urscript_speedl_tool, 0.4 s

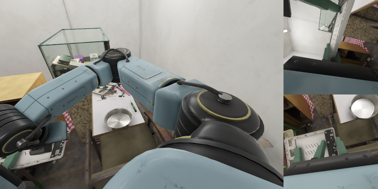R -275 350 253, -15 84 52, 96 0 28, 35. L -387 366 214, -28 0 96, 0 100 0, 5. Camera 1236, 0 57 82, 100 0 0

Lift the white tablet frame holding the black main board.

speedl(in_tool([0.000, 0.000, 0.001, 0.00, 0.00, 0.00]), a=5) # right
rq_move(139) # right
speedl(in_tool([0.000, 0.000, 0.000, 0.00, 0.00, 0.00]), a=5) # left
rq_move(255) # left
